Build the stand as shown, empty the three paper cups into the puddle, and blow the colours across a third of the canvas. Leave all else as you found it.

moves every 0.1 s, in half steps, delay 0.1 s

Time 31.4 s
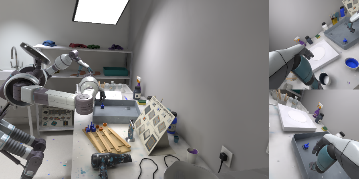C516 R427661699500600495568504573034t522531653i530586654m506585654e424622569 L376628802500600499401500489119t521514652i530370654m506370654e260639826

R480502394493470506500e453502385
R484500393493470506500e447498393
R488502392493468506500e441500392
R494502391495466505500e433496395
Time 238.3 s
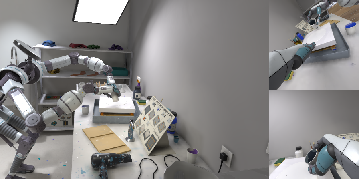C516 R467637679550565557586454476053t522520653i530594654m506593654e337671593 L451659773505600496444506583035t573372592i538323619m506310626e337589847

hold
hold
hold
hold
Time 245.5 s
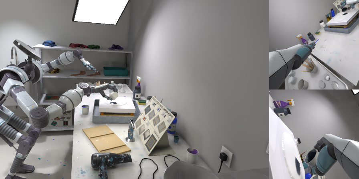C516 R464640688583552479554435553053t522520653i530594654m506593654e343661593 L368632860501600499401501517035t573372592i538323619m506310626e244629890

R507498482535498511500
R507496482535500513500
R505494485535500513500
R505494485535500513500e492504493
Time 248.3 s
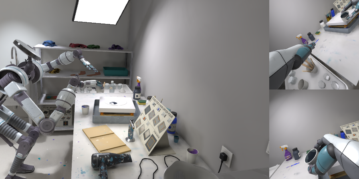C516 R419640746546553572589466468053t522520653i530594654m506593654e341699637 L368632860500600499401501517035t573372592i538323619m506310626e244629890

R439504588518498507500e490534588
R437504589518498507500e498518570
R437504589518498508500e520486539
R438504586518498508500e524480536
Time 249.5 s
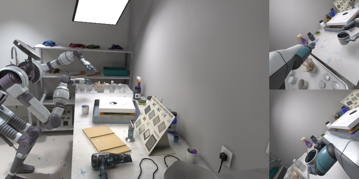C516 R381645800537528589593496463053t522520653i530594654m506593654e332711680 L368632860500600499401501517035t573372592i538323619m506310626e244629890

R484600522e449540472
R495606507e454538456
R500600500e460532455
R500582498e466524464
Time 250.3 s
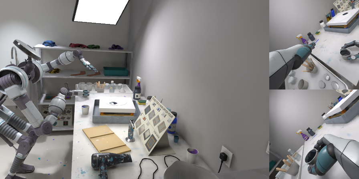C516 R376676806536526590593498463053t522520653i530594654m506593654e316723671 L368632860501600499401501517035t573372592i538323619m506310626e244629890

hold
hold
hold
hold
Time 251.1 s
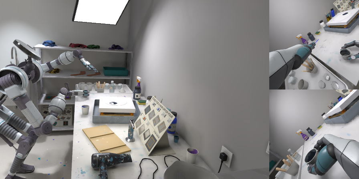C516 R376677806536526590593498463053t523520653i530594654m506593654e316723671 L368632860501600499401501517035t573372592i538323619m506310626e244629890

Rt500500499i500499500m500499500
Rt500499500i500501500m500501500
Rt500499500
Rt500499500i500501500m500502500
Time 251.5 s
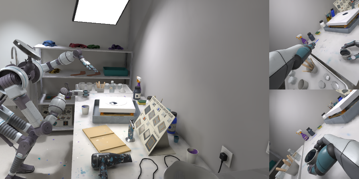C516 R376677806536526590593498463055t522519653i530595654m506593654e316723671 L368632860501600499401501517035t573372592i538323619m506310626e244629890

Rt500499500i500502500m500502500
Rt500495500i500505500m500505500
Rt500493500i500509500m500510500
Rt499492500i500509500m500511500
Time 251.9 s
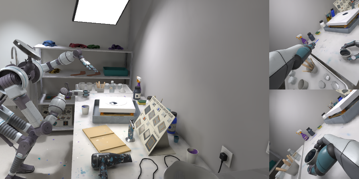C516 R376677806536526590593498463059t522517653i530597654m506596655e316723671 L368632860501600499401501517035t573372592i538323619m506310626e244629890

hold
hold
hold
R499492494
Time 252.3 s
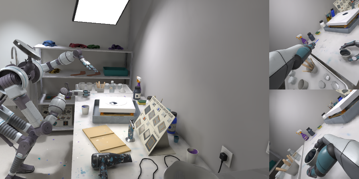C516 R376677806536526590593498463076t522509653i530606654m506606655e316723671 L368632860501600499401501517035t573372592i538323619m506310626e244629890

R495478485
R490462473e510496490
R486448462e516492487
R486436460e521488492
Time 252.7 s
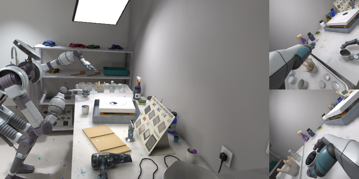C516 R375671802536526590593498463077t522509653i530606654m506607655e317722669 L368632861501600499401501517035t573372592i538323619m506310626e244629890

R488424464e527484503
R504436452498500500500e532480489
R528464429494500501500e533480450
R544488409493500504500e526482419
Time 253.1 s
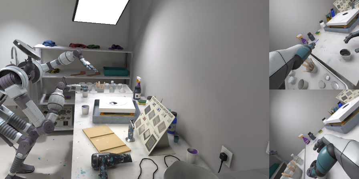C516 R374658794536526590593498463077t522509653i530606654m506607655e322719668 L368632861501600499401501517035t573372592i538323619m506310626e244629890

R549496400493500504500e521480406
R549498400491500504500e518476400
R549498402491498504500e514472401
R549498402491498504500e510470400
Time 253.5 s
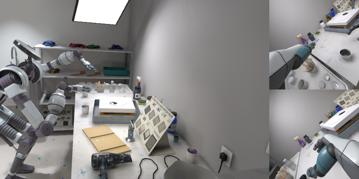C516 R384657773535533588593499463077t522509653i530606654m506607655e327715649 L368632860501600499401501517035t573372592i538323619m506310626e244629890

R549498400490500502500e505466399
R549498400490500502500e501462400
R547498400491500504500e497458398
R542498399491500504500e491454400
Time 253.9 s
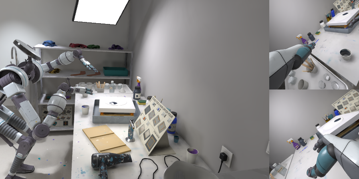C516 R395656749533540585594498465077t522509653i530606654m506607655e328705622 L368632860501600499401501517035t573372592i538323619m506310626e244629890

R536498398491500504500e485452399
R527498396491500504500e476450397
R518498392491500504500e466448397
R510498392493500504500e456446395 L500500500
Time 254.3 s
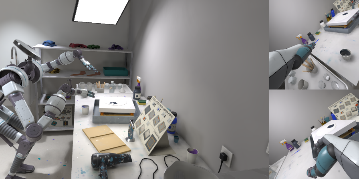C516 R402656727531547583594499465077t522509653i530606654m506607655e323694600 L368632861501600499401501517035t573372592i538323619m506310626e244629890

R502498391493500504500e445444395
R495498391491500504500e437438397
R490498392491500504500e430430398
R486500393491500504500e424420399
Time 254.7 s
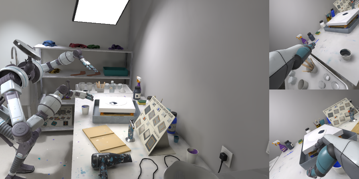C516 R402656703530553580594500465077t522509653i530606654m506607655e309681577 L368632860501600499401501517035t573372592i538323619m506310626e244629890

R484502393491500504500e418410403
R486512413493498504500e422422422
R493532446e439454453
R499536474
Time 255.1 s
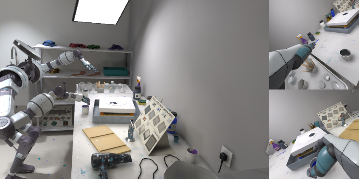C516 R399658683528558577594500466077t522509653i530606654m506607655e293666561 L368632860501600499401501517035t573372592i538323619m506310626e244629890

R500522492
hold
hold
hold
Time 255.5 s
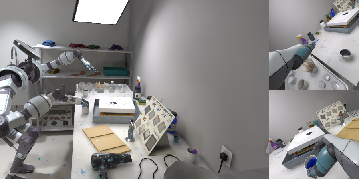C516 R399662681528558577594500466077t522509653i530606654m506607655e291665560 L368632861501600499401501517035t573372592i538323619m506310626e244629890

R501508506500502500500
R505520513
R508530521
R511536524498502498500
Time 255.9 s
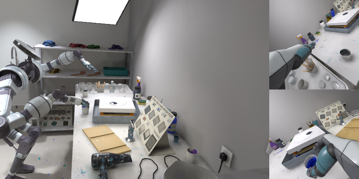C516 R399664682528558576594500465077t522509653i530606654m506607655e292668562 L368632860501600499401501517035t573372592i538323619m506310626e244629890

R510540527
R509540525500500500500
R508534521
R505524515
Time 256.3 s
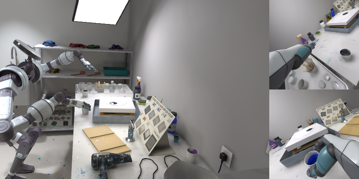C516 R401672687529558576594499465077t522509653i530606654m506607655e294677568 L368632861500600499401501517035t573372592i538323619m506310626e244629890

R502512510
hold
hold
hold
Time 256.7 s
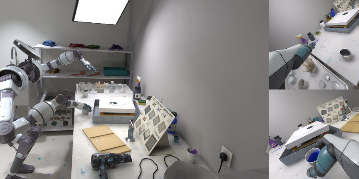C516 R402675690529558576594499465077t522509653i530606654m506607655e295681570 L368632861501600499401501517035t573372592i538323619m506310626e244629890

hold
Rt500503500i500497500m500498500
Rt500506500i500494500m500495500
hold
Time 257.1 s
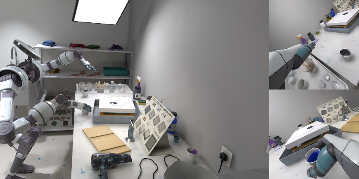C516 R402675690529558576594499465075t522510653i530605654m506606655e295681570 L368632861501600499401501517035t573372592i538323619m506310626e244629890

Rt500504500i500494500m500495500
Rt500504500i500495500m500495500
Ri500495500m500495500
Rt500504500i500495500m500495500
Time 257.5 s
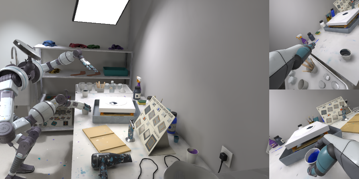C516 R402675690529558576594499465064t522515653i530599654m506600655e295681570 L368632861501600499401501517035t573372592i538323619m506310626e244629890

Rt500504500i500501500m500495500
Rt500499500i500501500m500495500
Rt500501500i500499500m500499500
Rt500505499i500496500m500499499
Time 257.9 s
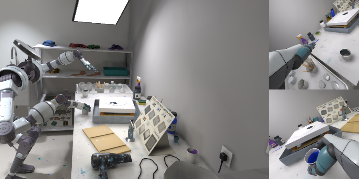C516 R402675690529558576594499465060t522516654i530598654m506595655e295681570 L368632861501600499401501517035t573372592i538323619m506310626e244629890

hold
R500496500i500496500
R502476500m500498500e511486496
R502448500t500504500m500497500e523476493
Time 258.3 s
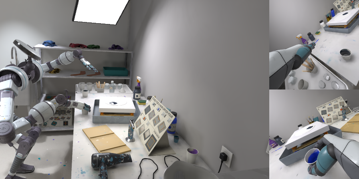C516 R402675690529558576594499465057t522518653i530596655m506596654e296680570 L368632860501600499401501517035t573372592i538323619m506310626e244629890

R500418500e536468495
R498398500e547464500
R504388501e556462505
R513390501e564464513
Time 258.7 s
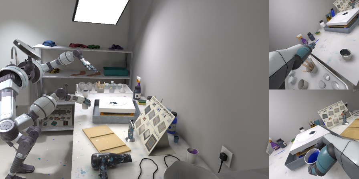C516 R402659690529558576594499465056t521518653i530595655m506595655e302674569 L368632860500600499401501517035t573372592i538323619m506310626e244629890

R534402505500502500500e573474528
R559416508500508500500t500505500i500496500e585482544
R582442513500516500500e590494561
R595466517500524500500e591504573
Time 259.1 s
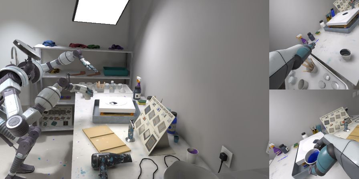C516 R412636691532558575592499461055t521519653i530594655m506594655e323668578 L368632860500600499401501517035t573372592i538323619m506310626e244629890

R604486517500528500500e581510577
R608498516500526498500e571508575
R608502516500524498500e564506572
R608504516500524498500e563502575
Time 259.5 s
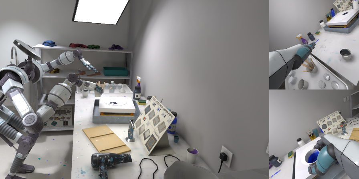C516 R432633693543558569585500447055t521519653i530594655m506594654e336669590 L368632861500600499401501517035t573372592i538323619m506310626e244629890

R610502516500526498500e561496575
R610502516500526498500e557492576
R608502516500524498500e553488577
R601506516500524498500e549486576
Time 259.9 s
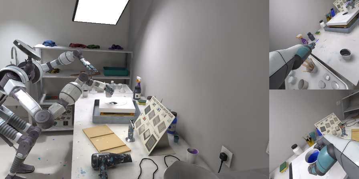C516 R458633697556558559573500432054t521519653i530594655m506594654e352667610 L368632861500600499401501517035t573372592i538323619m506310626e244629890

R576524513494518501500e534492556
R546536507488512502500e520496535
R523524501478506505500e518482519
R506504499469502509500
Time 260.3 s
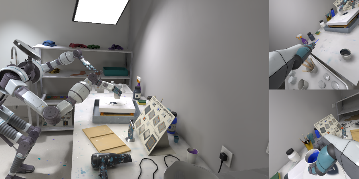C516 R472637699560562551566498425054t521520653i530594655m506594654e357665618 L368632861500600499401501517035t573372592i538323619m506310626e244629890

R500494500464502512500
R499494504464500514500t501505500m500497500
R501494506464500514500
R501494504464500514500
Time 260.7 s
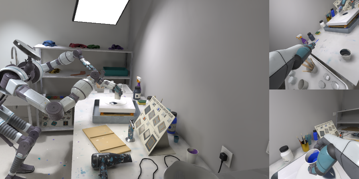C516 R473637698555576533566484426054t521520653i530594655m506594655e362657622 L368632861501600499401501517035t573372592i538323619m506310626e244629890

R503494504464500514500i499496499e523448524
R501494506464500512500
R501494506469500510500
R501498504479500508500
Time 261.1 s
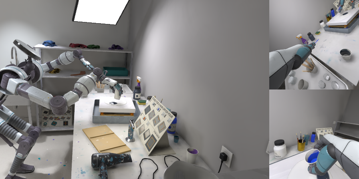C516 R473637698547588508568470433053t522520654i529593654m505593655e368645628 L368632860500600499401501517035t573372592i538323619m506310626e244629890

R500498502489500504500
hold
hold
hold
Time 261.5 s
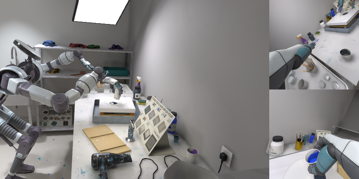C516 R473637698544590501569467435053t522520654i529593654m505593655e368643629 L368632861500600499401501517035t573372592i538323619m506310626e244629890

hold
hold
hold
hold
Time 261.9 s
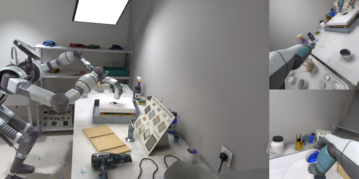C516 R473636698544590502569467435053t522520654i529593654m505593655e368643629 L368632861501600499401501517035t573372592i538323619m506310626e244629890

hold
hold
R502500502493500504500
R503500504483500506500
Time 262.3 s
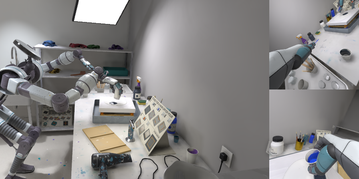C516 R473637698544590501569467435053t522520654i529593654m505593655e369643630 L368632860501600499401501517035t573372592i538323619m506310626e244629890

R504500507475500507500
R504502509469500510500e514464526
R504500509466500513500e514458530
R504500509466500513500
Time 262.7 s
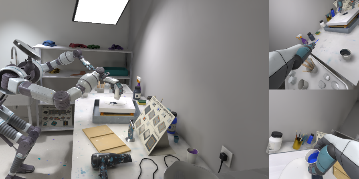C516 R473637699538591483571460442053t522520654i529593654m505593655e372636636 L368632861500600499401501517035t573372592i538323619m506310626e244629890

R504504511466500511500
R505504513468498511500
R505506513468500511500
R505506513466500511500
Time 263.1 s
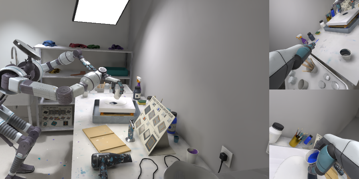C516 R474637700530588463575454452053t522520654i529593654m505593655e373631641 L368632861500600499401501517035t573372592i538323619m506310626e244629890

R505510513466500513500
R505508513468500513500e508474539
R505508515468500511500
R503510516466500511500
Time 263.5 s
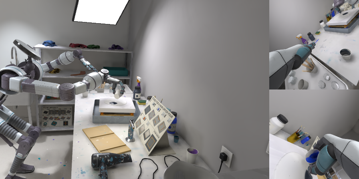C516 R475639702521577440580451465053t522520654i529593654m505593655e376625653 L368632861500600499401501517035t573372592i538323619m506310626e244629890

R503510516466498513500
R505508515468498513500
R505506515468500511500
R505506515468500511500
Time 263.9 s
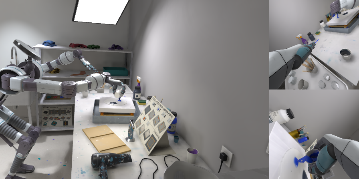C516 R476640705515561422585451478053t522520654i529593654m505593655e376623662 L368632860500600499401501517035t573372592i538323619m506310626e244629890

R505506515466500511500t499505499i501497500e501488543
R505506515468500511500e498488537
R504506511473500510500
R502504510481500508500
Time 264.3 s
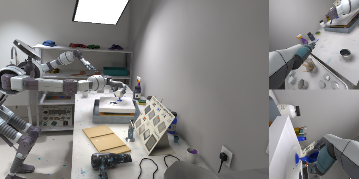C516 R476640707511544411588454488052t521520653i530593655m505593655e376621669 L368632861500600499401501517035t573372592i538323619m506310626e244629890

R501502504489498504500
R500500502
R500500500498500500500
R500500502498500502500
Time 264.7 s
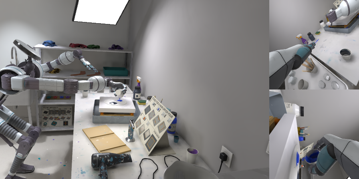C516 R477640708510535407590456493052t521520653i530593655m505593655e376621672 L368632860501600499401501517035t573372592i538323619m506310626e244629890

R500502502496500503500
R500500502496500501500
R500500502496500501500
R500500502496500501500t501505500
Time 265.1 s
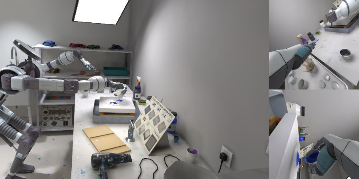C516 R477641708509533406590457494052t521520653i530593655m505593655e376621673 L368632861501600499401501517035t573372592i538323619m506310626e244629890

hold
R500502502496500501500
hold
R500502502496500503500
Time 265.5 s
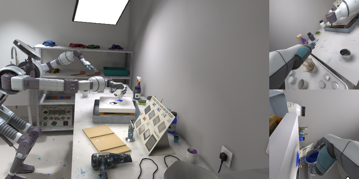C516 R477640709509530405591458495052t521520653i530593655m505593655e376622674 L368632860501600499401501517035t573372592i538323619m506310626e244629890

R500500500496500503500
R500500502496500501500
R502500502496500501500
hold
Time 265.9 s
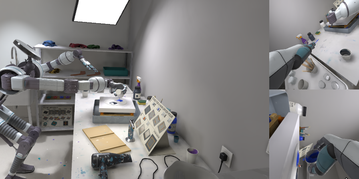C516 R477640709509528404591459496052t521520653i530593655m505593655e376622675 L368632860501600499401501517035t573372592i538323619m506310626e244629890

R500502502496500501500
hold
R500500502496500501500
R500500502496500501500
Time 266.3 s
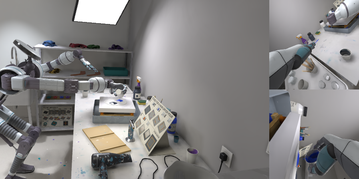C516 R477641709508525404591459497052t521520653i530593655m505593655e376622676 L368632861501600499401501517035t573372592i538323619m506310626e244629890

R500500502496500503500
R500500502496500503500
hold
R500502500498500500500
